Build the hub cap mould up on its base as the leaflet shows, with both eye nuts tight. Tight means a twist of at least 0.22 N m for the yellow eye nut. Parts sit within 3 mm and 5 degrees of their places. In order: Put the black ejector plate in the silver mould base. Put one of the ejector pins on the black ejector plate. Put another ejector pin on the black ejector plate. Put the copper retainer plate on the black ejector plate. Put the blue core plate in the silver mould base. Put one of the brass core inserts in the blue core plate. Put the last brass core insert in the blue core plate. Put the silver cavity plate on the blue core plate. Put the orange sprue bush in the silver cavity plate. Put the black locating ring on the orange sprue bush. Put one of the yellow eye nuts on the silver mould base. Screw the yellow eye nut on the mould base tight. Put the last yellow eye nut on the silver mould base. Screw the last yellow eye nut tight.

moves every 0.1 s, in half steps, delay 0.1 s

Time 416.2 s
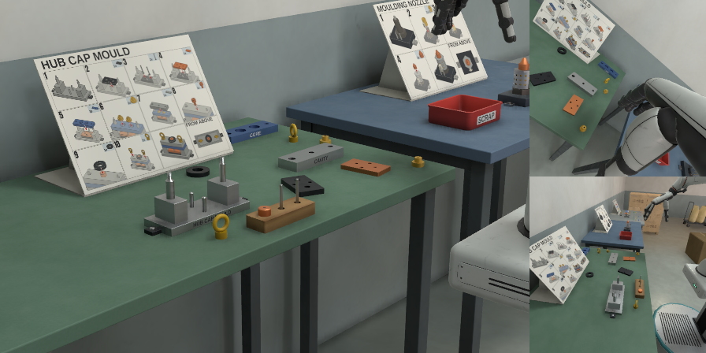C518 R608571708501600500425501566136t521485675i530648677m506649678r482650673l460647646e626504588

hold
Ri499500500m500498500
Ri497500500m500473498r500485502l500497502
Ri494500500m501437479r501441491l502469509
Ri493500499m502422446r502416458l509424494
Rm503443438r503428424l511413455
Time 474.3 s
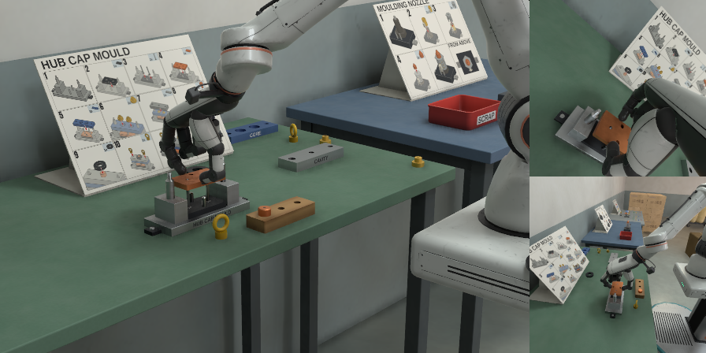C518 R466629643503600505428498570028t523533658i523601660m509564589r485561580l469559572e579510610

R503504500
R504506501
R503506502
R502504501
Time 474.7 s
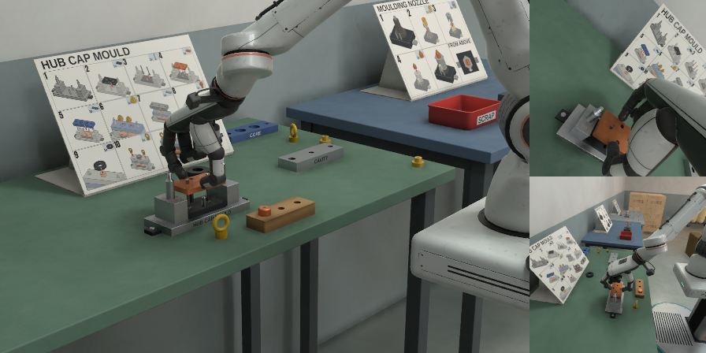C518 R466631643503600505428498570028t523533658i523601660m509564589r485561580l469559572e579511610

R503504500
R503504500
R503506500
R503506500
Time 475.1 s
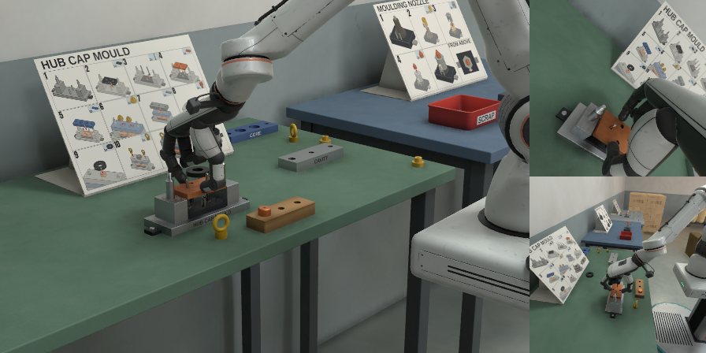C518 R466634643503600505428498570028t523533658i523601660m509564589r485561580l469559572e577511610

R503506500
R503504500
R504504501
R504506501
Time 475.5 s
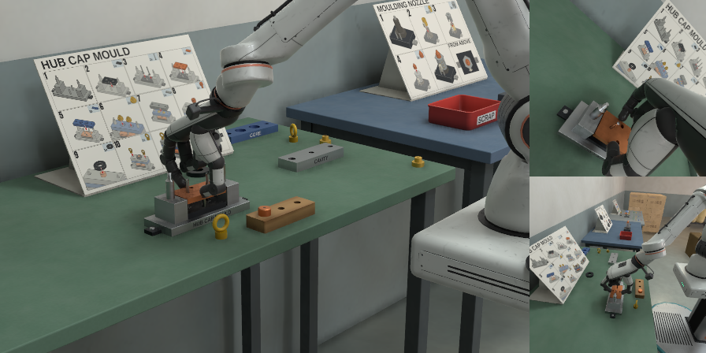C518 R466636643503600505428498570028t523533658i523601660m509564589r485561580l469559572e576512611

R503508500
R503506500
R503504500
R503504500
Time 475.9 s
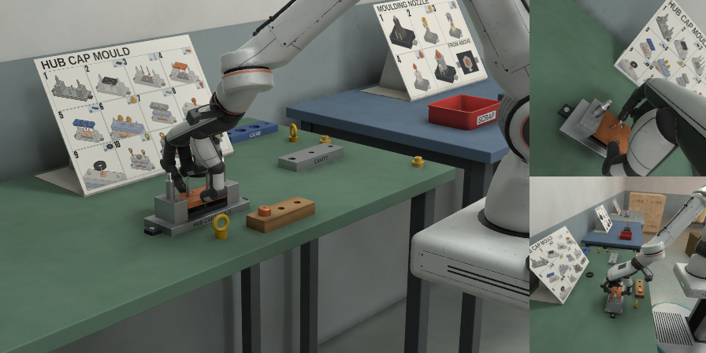C518 R466638643503600505428498569028t523534658i523601660m509564589r485561580l469559572e575512611

R503506500
R504506501
R504502501
hold
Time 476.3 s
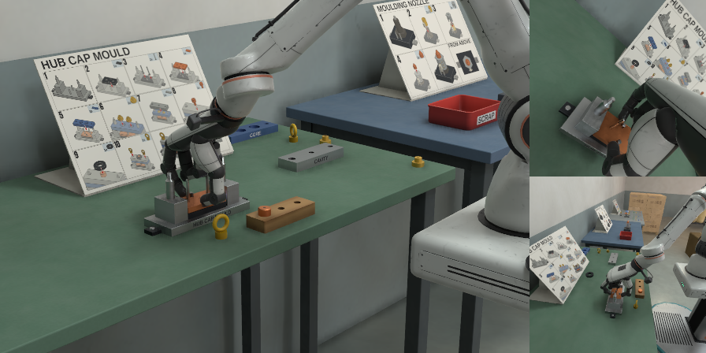C518 R466640643503600505428498569028t523534658i523601660m509564589r485561580l469559572e574513611

hold
R503500500t499509497i501492498
Rt500499500i500499500
Rt499499502i499501502
Rt500498504i499502504
Rt501497505i499502505
Rt502498504i499501504
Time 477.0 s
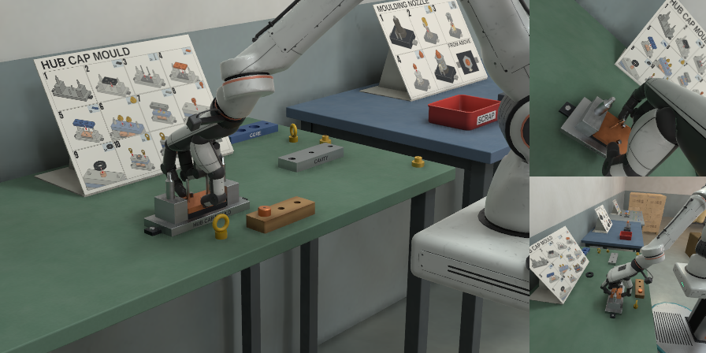C518 R466640643503600506428498570030t523532660i522602662m509564589r485561580l469559572e574513611

Rt502499502i500500502
Rt498501501i500499501
R504490501t499501500
R503476500t496501500r501500500l499500500
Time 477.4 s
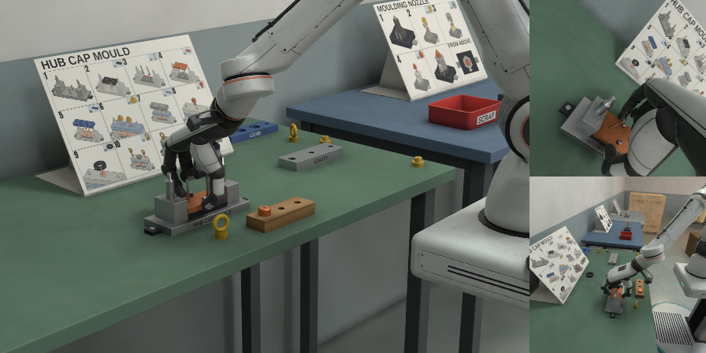C518 R466640643503600505428498570033t524530664i521605666m509564589r485561580l469559572e573513611

R503452500t498500500
R502422501t499498501i501499499m500499503r501499502l500499502
R503408500t500497500i500501498m500498509r500497505l501498505
R503410500i500502499m500497511r500495507l502497508
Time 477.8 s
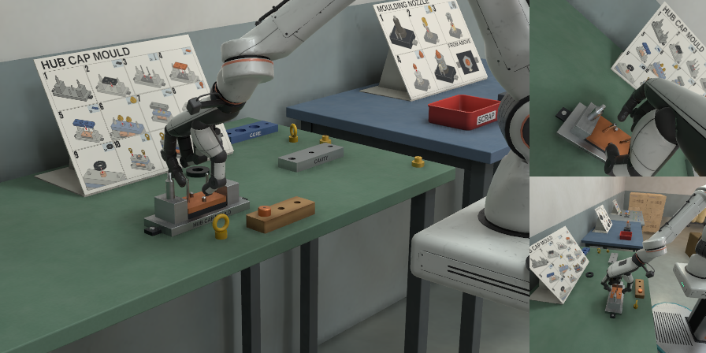C518 R466631643502600506428498570032t521530664i522604667m509564589r486561580l468559573e579511610

R501428498t500498499m500498510r499498508l501499505
R503452500m500500507
R502474501t500499500m500501505r500501505l501500502
Rr500500503l501500502
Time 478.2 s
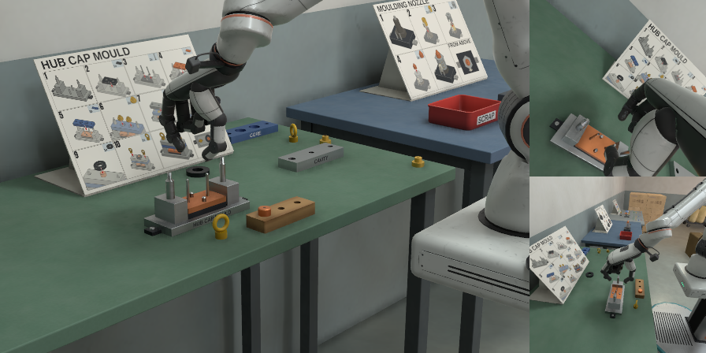C518 R467615643502600506428498570034t521528664i522605665m509561602r486558589l469557579e586508609

Rr500500503l500500502
Rm500500501r500499502l500500502
Rl500500502
Rt500499501i500503502m500500502
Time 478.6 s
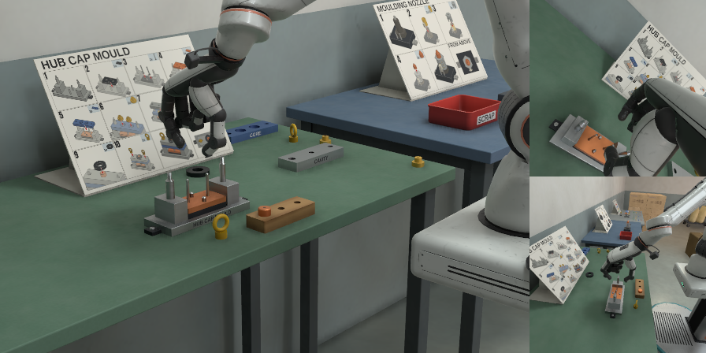C518 R466614643503600506428498570035t522527664i522605665m509562605r486557593l469556583e586508609

Rt501490506i501512508m499501516
Rt503478512i503527513m498516545
Rt500468511i506535509m499556566l501499501
Rt499471506i507529503m501576555
Rt498480500i508514499m501562526
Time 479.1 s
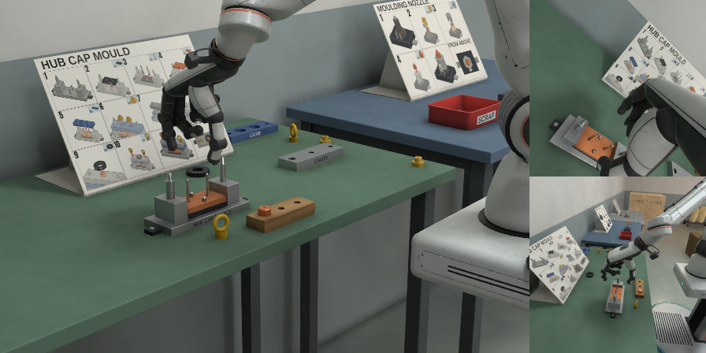C518 R466614643503600506428498570079t524505676i524634678m507577652r486557593l469556583e586508609

Rt499490498i507505499m501533503
Rm501517499
hold
Rt500499500
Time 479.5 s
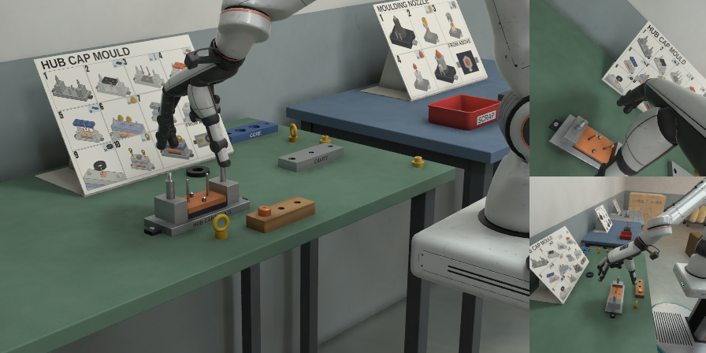C518 R466614643503600506428498570136t521485676i533648677m508643678r486557593l470556584e586508609

hold
hold
R511498509t500502501i500498501m500499500
R521500519t500507502i500492501m500493500
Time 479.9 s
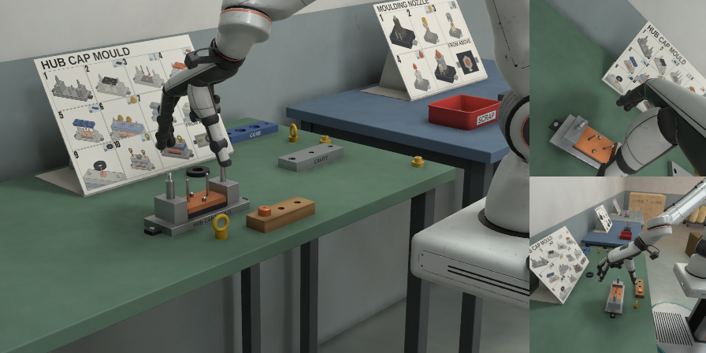C518 R466614643503600506428498570136t521484675i534647677m509649678r486557593l470556584e586508609

R535502537t500512501i500488500m500488500
R544504554t500513501i500489500m500488500
R550506572t500511500i500491500m500488500
R553508584t500510500i500489500m500488500
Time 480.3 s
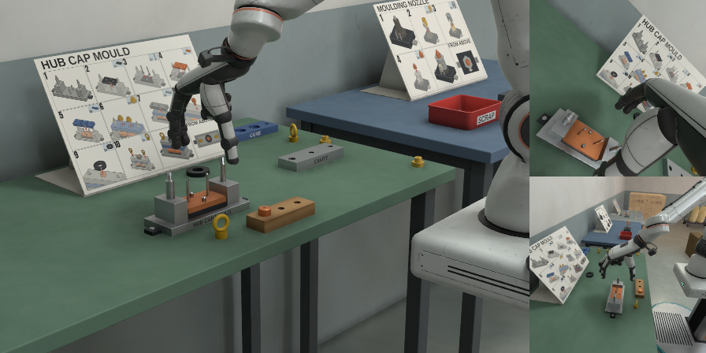C518 R473615651503600506428498570119t522496677i534635678m509638678r486557593l470556584e590507611

R551508590t500510500i500489500m500488500
R547508592499500502500t500510500i500490500m500488500
R543508594t500510500i500490500m500488500
R540508595500502500500t500509500i500496500m500495500
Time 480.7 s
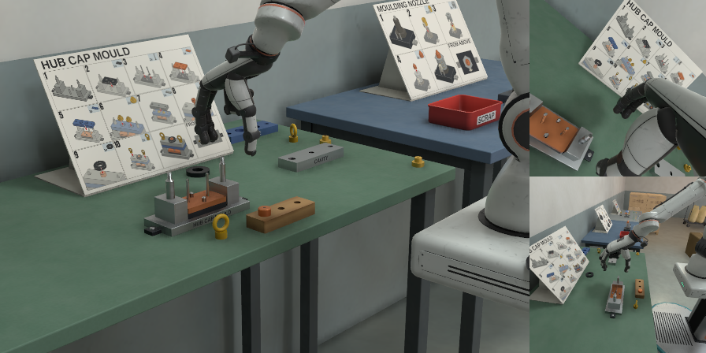C518 R483617670502600504428499569093t522509677i534623678m509623678r486557593l470556584e594506614

R535508595t500502500i500496500m500496500
R534508597t500502500i500498500
R529508596502500501500t500500499i500499500
R526508596500500503500t500510499i500495499m500495499r500501498l500500498
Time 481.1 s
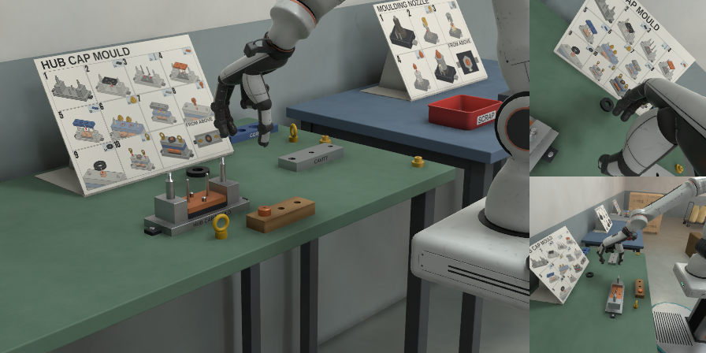C518 R490620691503600503428500570080t522515677i534616678m509616678r486557593l470556584e593507620

R524508600t500502500i500499500m500499500r500500501l500500501
R523508601502502501500r500500501l500500501
R520508599i500502500
R517508599502502501500m500501500
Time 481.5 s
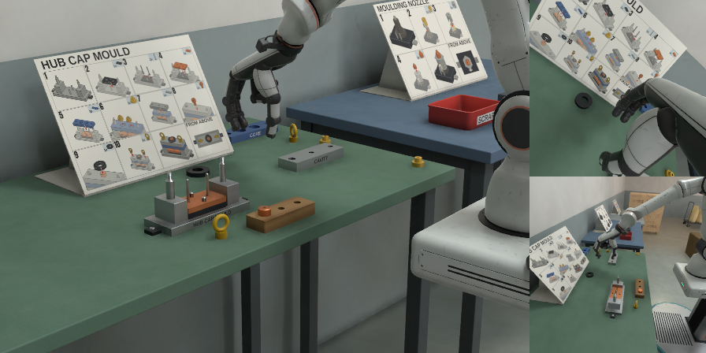C518 R495622713502600502428500570074t522519677i534614678m509614678r486557594l470556584e588510630

R512508598
R510510599500500503500
R507508602
R503508601502502501500
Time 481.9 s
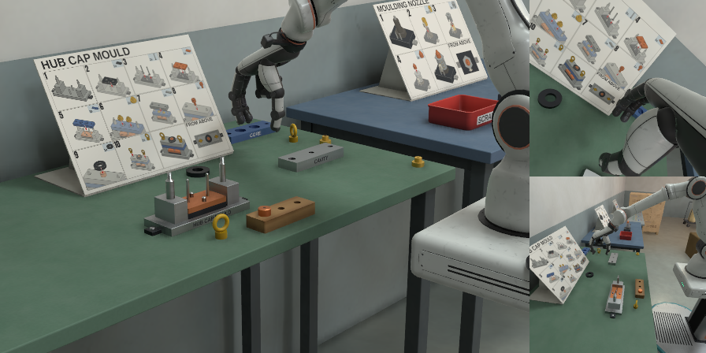C518 R497624736501600501429500570076t522518677i534615678m509615678r486557594l470556585e584517643

R500508598502502501500
R495510598
R491508599
R486508596500502503500
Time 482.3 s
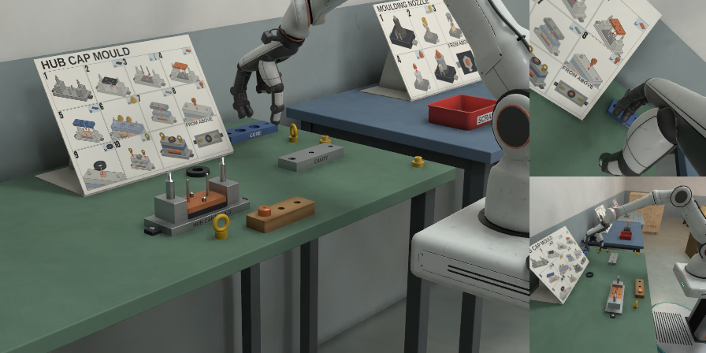C518 R497627758502600500429501570076t522518677i534615678m509615678r486557594l470556585e579529658

R485506585
R482506575
R479504562
R480504552503500502500
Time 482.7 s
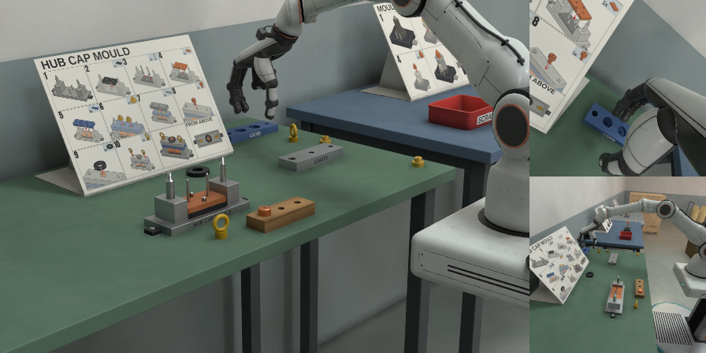C518 R493629778501600499429502571076t522518677i534615678m509615678r486557594l470556585e574547672

R482502539
R488500521
R493498509
hold
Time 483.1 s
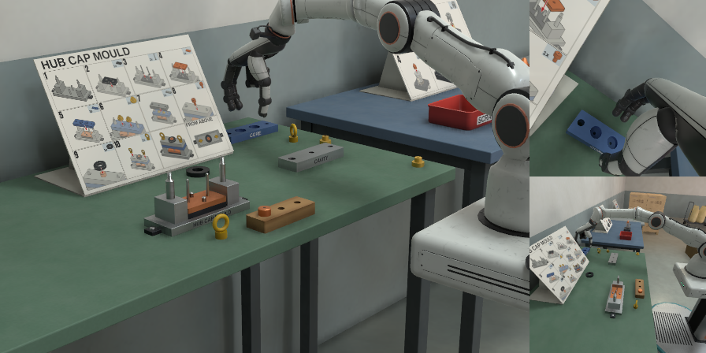C518 R490630787501600499429501571076t522518677i534615678m509615678r486557594l470556585e570564679

hold
hold
hold
hold
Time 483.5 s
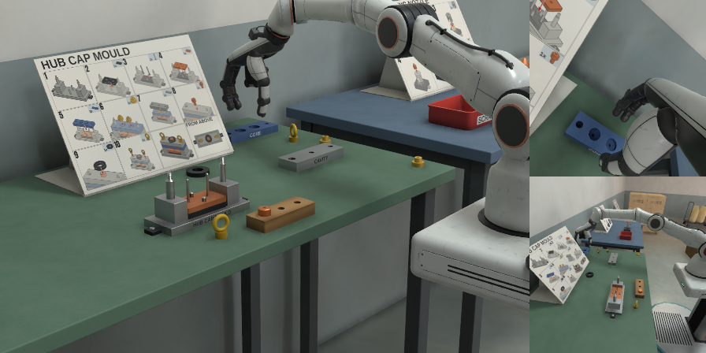C518 R489630787500600500429500571076t522518677i534615678m509615678r486557594l470556585e570566679

hold
R501498496
hold
hold
hold
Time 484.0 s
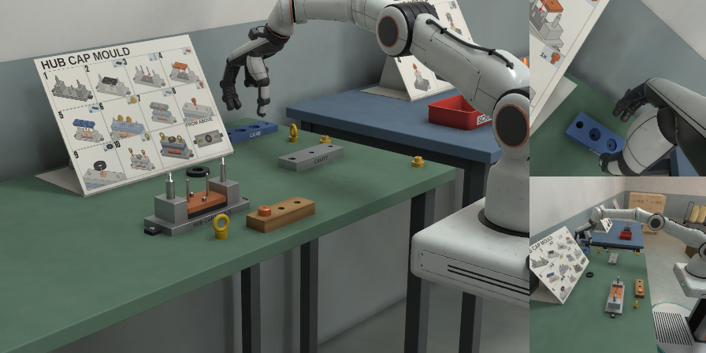C518 R489630787500600500429500571076t522518677i534615678m509615678r486557594l470556585e570565679

R501508498
R501518498
R501534498500502500500
R503544500
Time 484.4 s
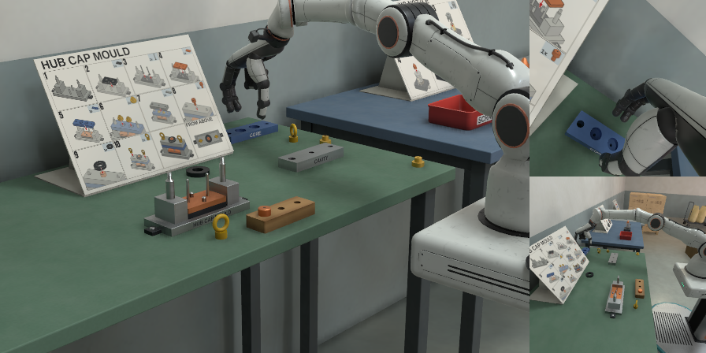C518 R489632787500600500429500571076t522518677i534615678m509615678r486557594l470556585e570566679

R501544498
R501536498
R501522498
R501516498
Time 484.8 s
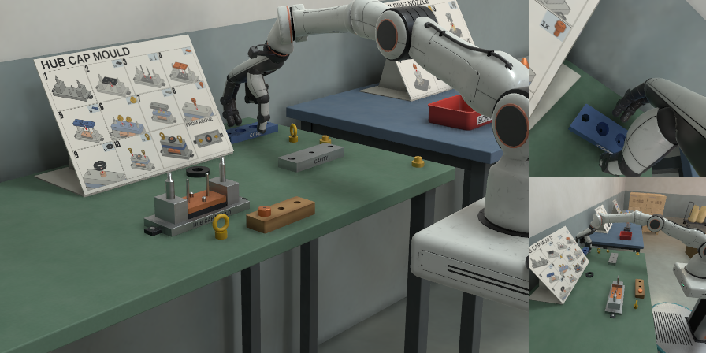C518 R489641787500600500430500571076t522518677i534615678m509615678r486557594l470556585e570567679

hold
hold
hold
hold
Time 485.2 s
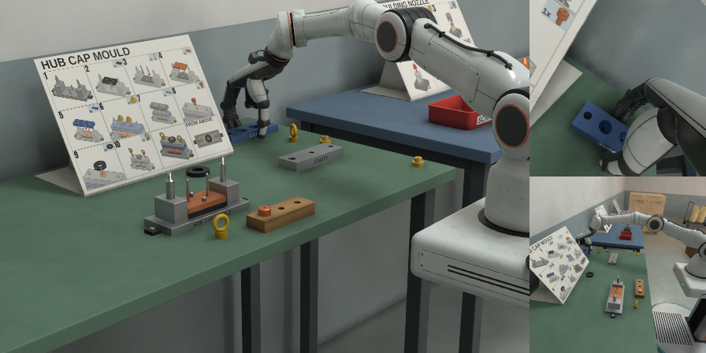C518 R489644787500600500430500571076t522518677i534615678m509615678r486557594l470556585e570568679

Rt500503500i500497500m500497500
Rt500509500i500492500m500492500
Rt500512500i500488500m500488500
Rt500511500i500488500m500488500
Rt500511500i500488500m500489500
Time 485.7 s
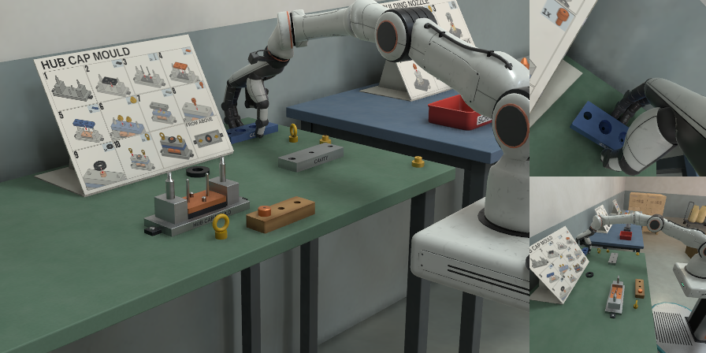C518 R489644788500600500430500571057t522527677i534606678m509606678r486557594l470556585e570568679

Rt500502499i500499500m500498499r500500499
Rt501513497i499495498m500494497r500501496l501500497
Rt502523494i498490497m499490495r500500496l501501496
R502498497t502526494i498488497m499488496r500500496
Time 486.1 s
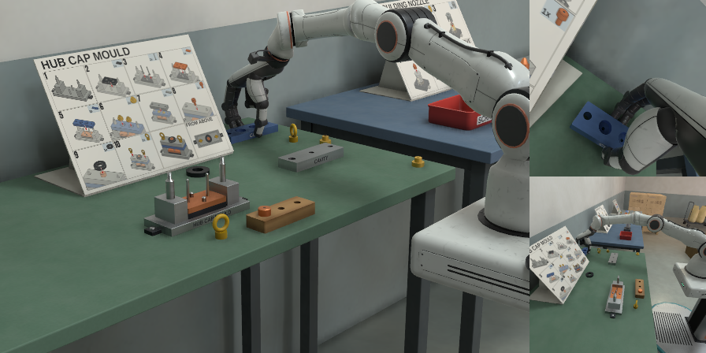C518 R489644788500600500430500571053t522529677i534604678m509604678r486557592l470556583e570568679

Rt502526494i499485498m499485496r500500496l501501496
Rr500500496
R502494497r500500496l501501497
R502490497t502526494r499501496l500501497
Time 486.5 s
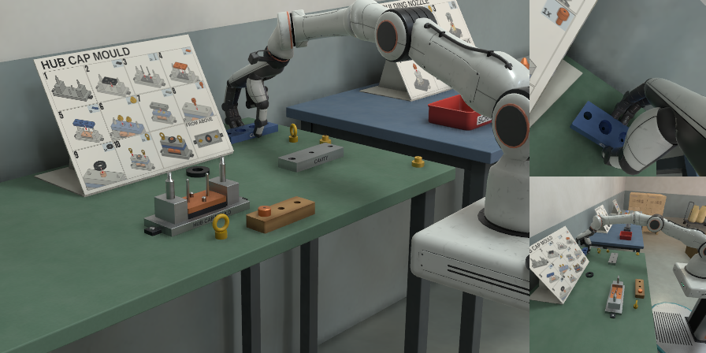C518 R489644788500600500430500571052t522530676i534604678m509604678r486557587l470557579e570568679

R502484497
R501476498m500486496r499501496l500501497
R501466498
R501456498r500501497l500501497
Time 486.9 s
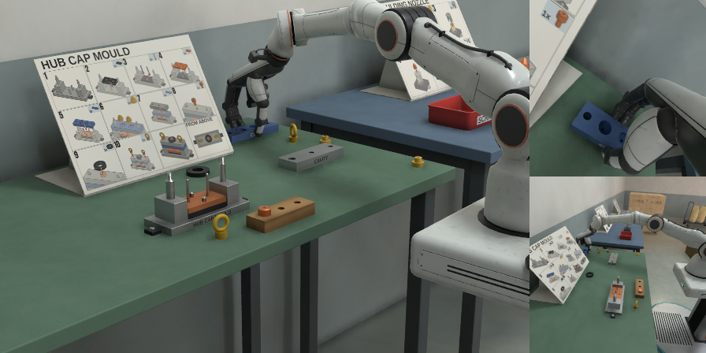C518 R489643787500600500430500571052t522530677i534603678m509603678r486558583l469558575e570567679

R501454498
R501452498r500502498
R501466496
hold
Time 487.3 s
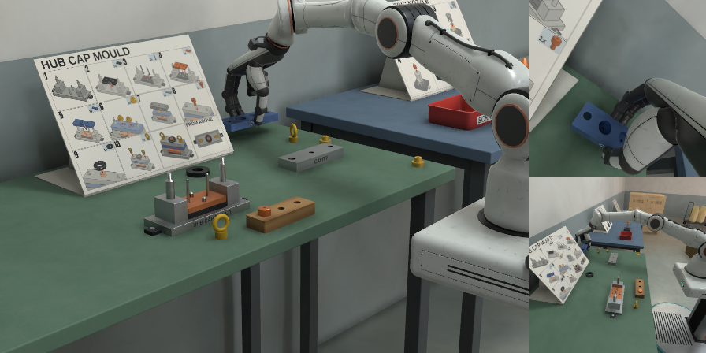C518 R489635788500600500430500571052t522530677i534603678m509603678r486559580l469559573e570566679

Rr499502499
hold
R502488497
hold
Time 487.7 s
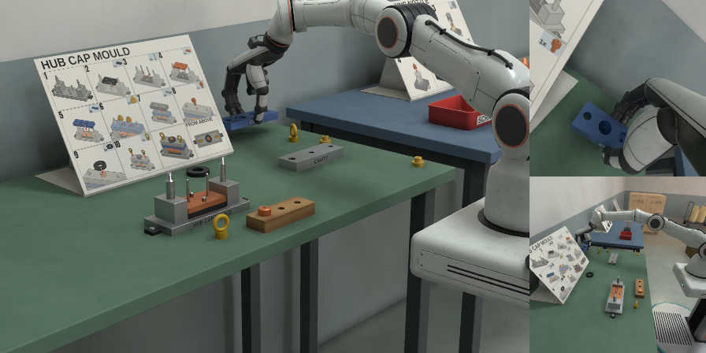C518 R489635788500600500430500571052t522530677i534603678m509603678r485561579l469559573e570566679

R502488497
R504488495
hold
hold
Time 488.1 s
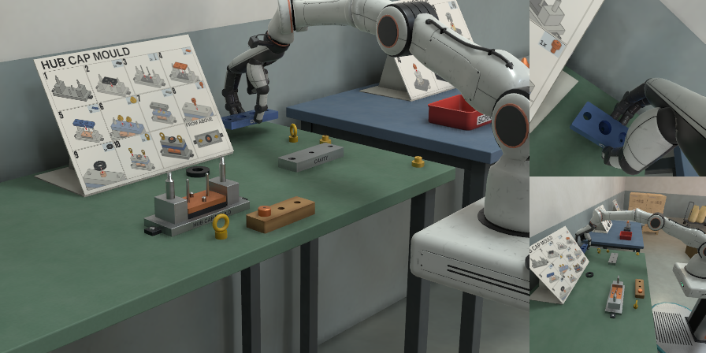C518 R489634787500600500430500571052t522530677i534603678m509603678r485561579l469559573e570565679

hold
R502480497
R505464494
R516444482
R526434467
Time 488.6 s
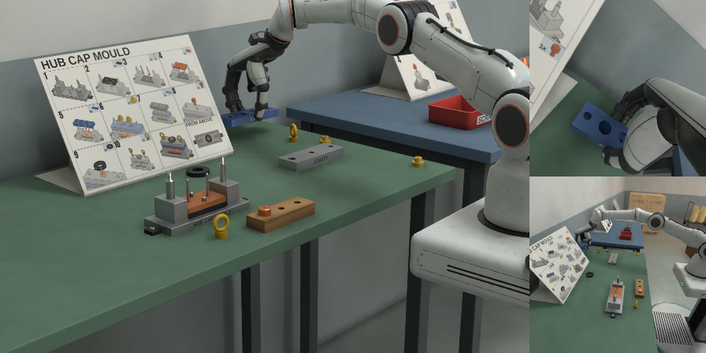C518 R489632787500600500430500571052t522530677i534603678m509603678r485561579l469559573e570564678

R528438448
R523454434
R520462422
R518464408
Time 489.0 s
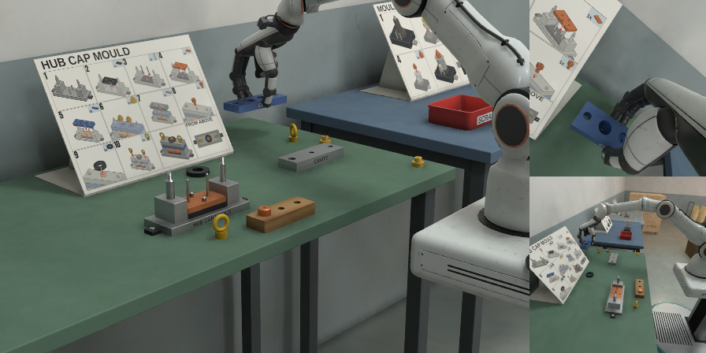C518 R495622778499600501430499572052t522530677i534603678m509603678r485561579l469559573e576542669

R513466396
R507472394
R501476394
R498478392
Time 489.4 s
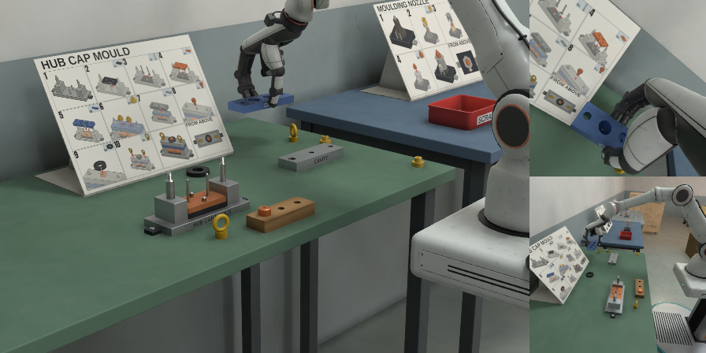C518 R498617756499600501430498572052t522530677i534603678m509603678r485561579l469559573e582524653

R496478391498498499500
R492478393
R491480394
R488482395
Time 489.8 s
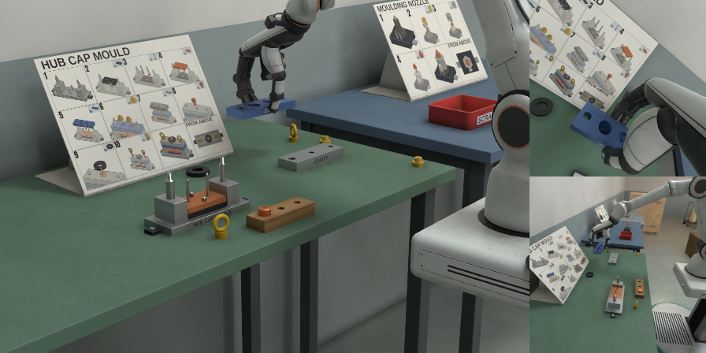C518 R498614733499600502430498571052t522530677i534603678m509603678r485561579l469559573e588513637

R484484394496498499500
R481484397
R480484396498498499500
R479484397
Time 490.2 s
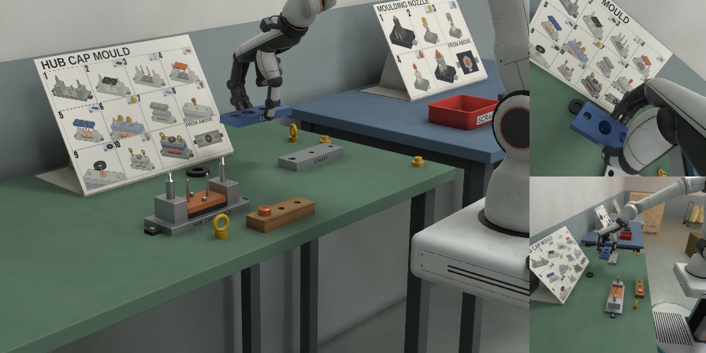C518 R495613709499600501429498571052t522530677i534603678m509603678r485561579l469559573e593508625

R474484396
R471486397
R470486398
R469488397
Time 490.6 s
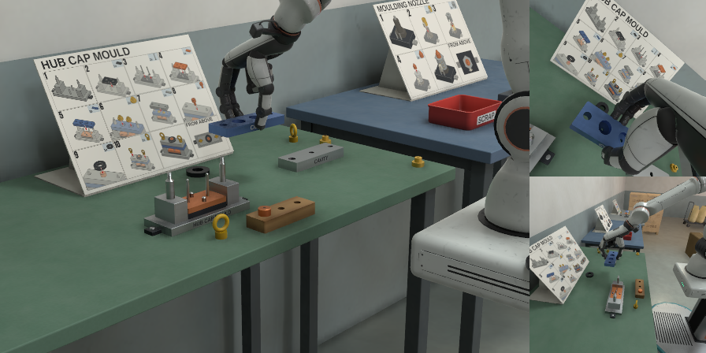C518 R490611687499600502429498570052t522530677i534603678m509603678r485561579l469559573e598505616

R464488399
R461490404497498500500
R455492404
R451494409
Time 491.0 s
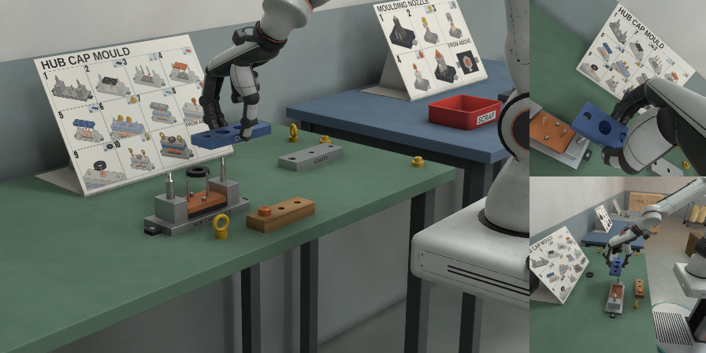C518 R482611664499600501429498570052t522530677i534603678m509603678r485561579l469559573e599505611

R447498418
R450504441
R459510461
R475512483
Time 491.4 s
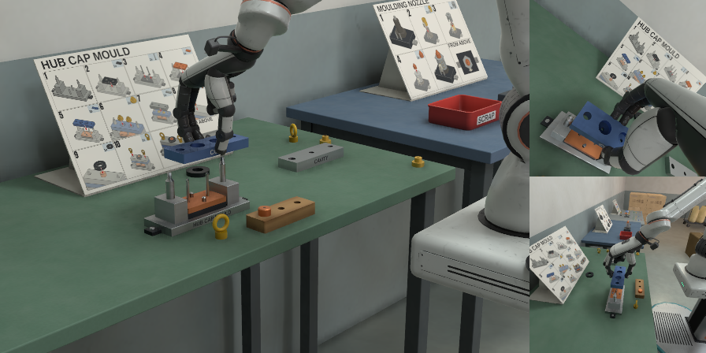C518 R471612647499600501429498570052t522530677i534603678m509603678r485561579l469559573e592506610

R491506495
R500498503
R503492502
hold
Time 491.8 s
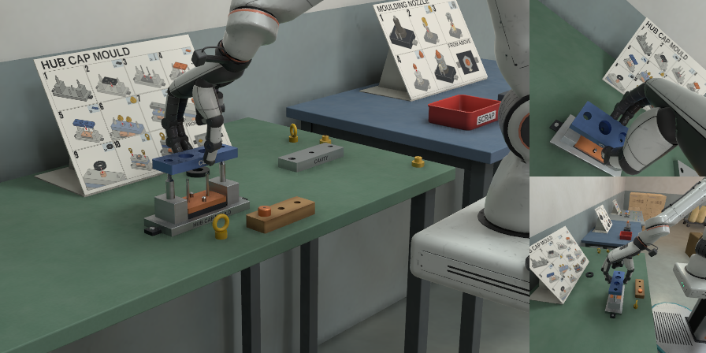C518 R467616644499600501428499570052t522530677i534603678m509603678r485561579l469559573e588507610

hold
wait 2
R503492502
R502492504
hold
